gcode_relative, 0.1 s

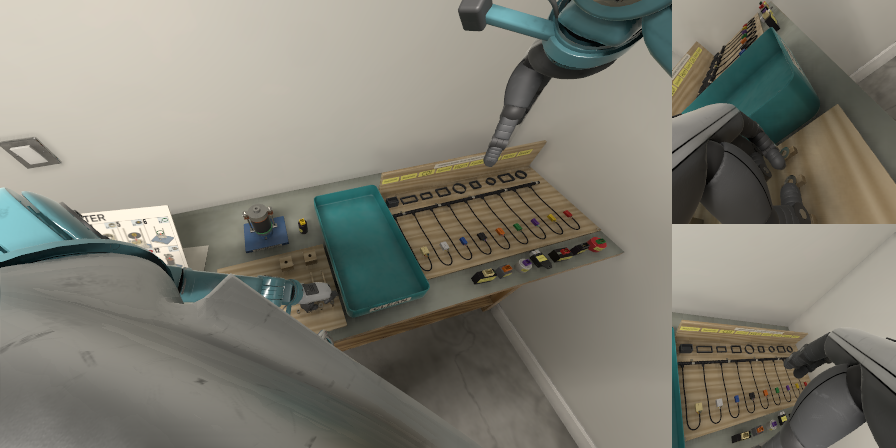R 458 22 577, 0 0 -100, 100 0 0, 96, tips 15 -12 123, 21 106 124, 4 106 125. L 284 231 18, 5 -3 -100, -86 51 -6, 9, tips 17 -30 107, 18 -64 107, 6 -44 75. Base. Camera 76 41 781, 51 33 -79, 55 -84 0

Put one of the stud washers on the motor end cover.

T2 G91 G1 X0.0 Y-0.1 Z-1.4 A0.0 B0.0 C0.0 S8.6
